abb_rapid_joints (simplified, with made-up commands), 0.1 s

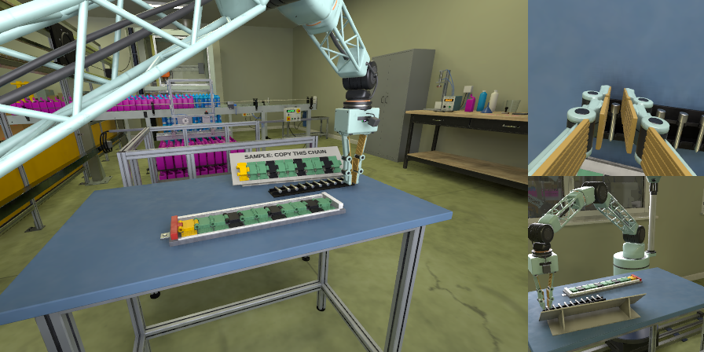R joints 58 56 59 0 65 -59, 558 -858 37, 0 0 -100, -1 100 0, 16. Torso joints 27. Camera -152 -304 324, 91 -29 -31, -31 -95 -3
MoveAbsJ [58.3,55.8,59.2,-0.2,65.0,-58.7], v10, fine, tool0;
g_MoveTo 16.4;
Set_torso [27.5];

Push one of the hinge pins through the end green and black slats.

g_MoveTo 0.4;
